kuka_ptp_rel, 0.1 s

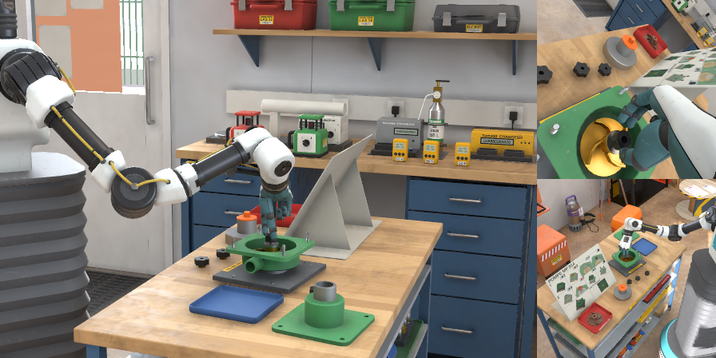R joints 28 32 84 62 -94 -57, 504 -367 105, 1 -1 -100, 50 87 -1, 30, tips 2 21 123, 24 66 125, 6 66 125, -10 40 66, -22 39 60. Torso joints 461. Base. Camera -395 -1956 615, 48 85 -20, 87 -49 1

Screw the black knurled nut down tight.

PTP_REL {A1 0.45, A2 0.78, A3 -1.49, A4 0.74, A5 0.14, A6 -1.11}
GRIP(29.4)
SET_thumb({thumb_x 2.0, thumb_y 0.6, thumb_z 0.0})
